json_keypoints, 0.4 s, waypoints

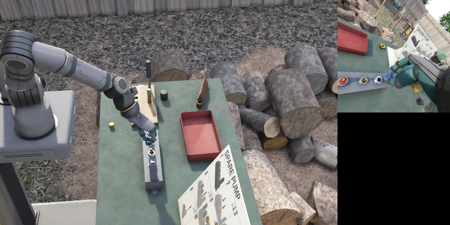R 445 -106 167, 0 0 -100, 78 -63 -1, 6, tips 13 29 104, 20 48 105, 5 47 105. Base. Camera 453 -1074 1194, 5 73 -68, 100 -8 -1
{"arm": {"points": [445.0, -106.8, 286.7, 434.3, -98.2, 166.7, 454.7, -114.6, 166.6], "thumb": [13.1, 28.6, 104.1], "index": [20.3, 48.0, 105.3], "middle": [4.7, 46.9, 104.9]}, "base": [0.0, 0.0, 0.000]}

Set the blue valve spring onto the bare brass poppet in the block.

{"arm": {"points": [456.3, -71.7, 232.8, 446.8, -66.2, 112.9, 464.2, -76.0, 112.7], "thumb": [13.1, 35.8, 102.1], "index": [19.4, 45.3, 104.5], "middle": [4.6, 43.0, 103.1]}, "base": [-0.1, -0.1, 0.000]}
